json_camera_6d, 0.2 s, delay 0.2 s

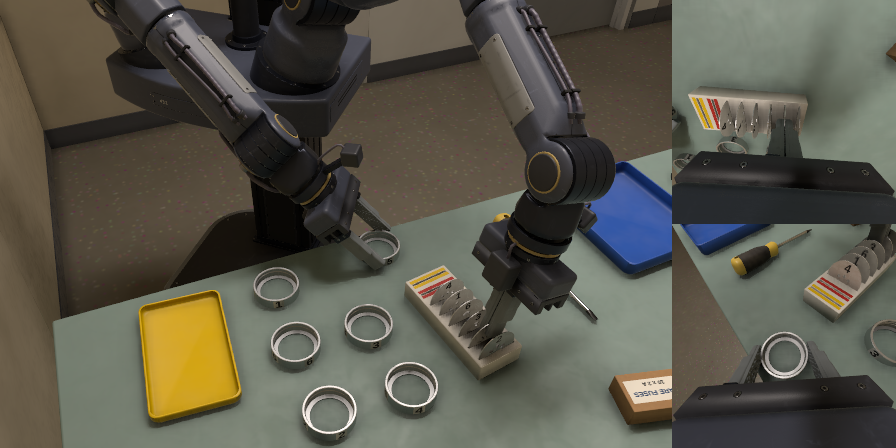R 62 29 939, 70 61 39, -17 66 -73, 63. L 194 124 780, -22 80 56, 49 58 -65, 0. Camera 1491, -1 -74 -67
{"right": {"position": [0.062, 0.029, 0.939], "rotation": [0.697, -0.438, -0.568, -0.174, 0.665, -0.727], "gripper": 0.063}, "left": {"position": [0.194, 0.124, 0.780], "rotation": [0.843, -0.133, 0.521, 0.492, 0.582, -0.648], "gripper": 0.000}}

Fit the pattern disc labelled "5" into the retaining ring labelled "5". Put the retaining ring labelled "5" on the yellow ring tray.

{"right": {"position": [0.062, 0.025, 0.936], "rotation": [0.696, -0.440, -0.567, -0.173, 0.664, -0.728], "gripper": 0.053}, "left": {"position": [0.194, 0.121, 0.777], "rotation": [0.844, -0.133, 0.520, 0.491, 0.581, -0.649], "gripper": 0.000}}
